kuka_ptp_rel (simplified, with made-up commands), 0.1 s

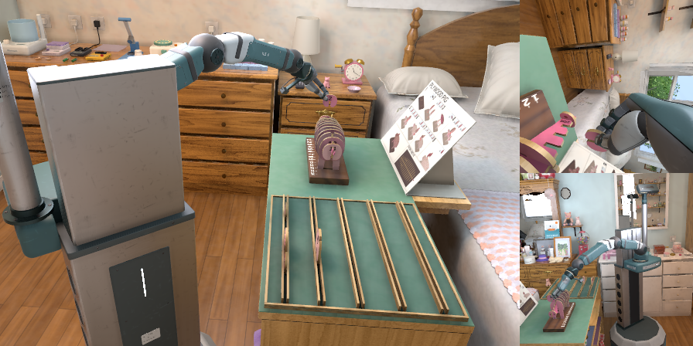R joints 79 65 43 15 -57, 203 -839 215, -40 -58 -71, 80 -60 4, 1, tips 15 37 124, 22 53 126, 5 53 126. Torso joints 591. Base. Camera -862 200 706, 71 -51 -49, -57 -82 3

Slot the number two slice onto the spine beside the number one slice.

PTP_REL {A1 -0.17, A2 1.15, A3 -0.46, A4 -0.70, A5 0.14}
GRIP(0.0)
